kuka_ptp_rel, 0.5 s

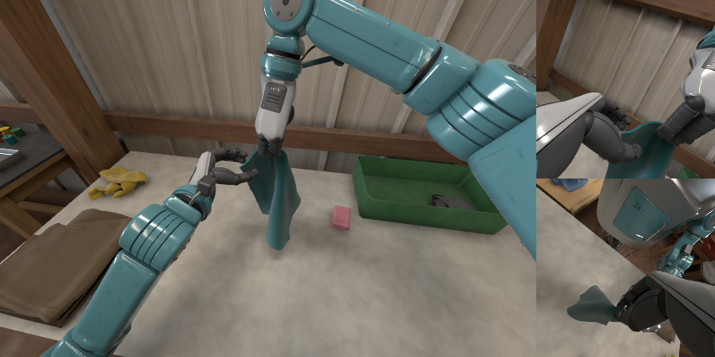R joints 106 14 -76 72 107 -102 -91, 505 -56 342, 42 -8 -90, -79 45 -41, 0, tips 17 42 123, 22 57 125, 5 55 124. L joints 29 14 -37 132 -6 -66 100, 500 7 305, 48 -82 -31, -87 -46 -14, 38, tips 15 -21 124, 21 -73 125, 4 -73 125. Torso joints 316. Base. Head -5 42. Camera 149 -7 579, 74 -6 -67, -9 -100 0

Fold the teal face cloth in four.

R: PTP_REL {A1 -0.01, A2 -0.02, A3 -0.01, A4 -0.09, A5 -0.01, A6 -0.01, A7 -0.06}
L: PTP_REL {A1 0.36, A2 -0.41, A3 -0.09, A4 -0.78, A5 -0.06, A6 0.25, A7 -0.05}
L: GRIP(28.7)
L: SET_thumb({thumb_x 0.1, thumb_y -4.8, thumb_z 0.0})
L: SET_index({index_x 0.0, index_y 5.8, index_z 0.0})
L: SET_middle({middle_x 0.0, middle_y 4.9, middle_z 0.0})
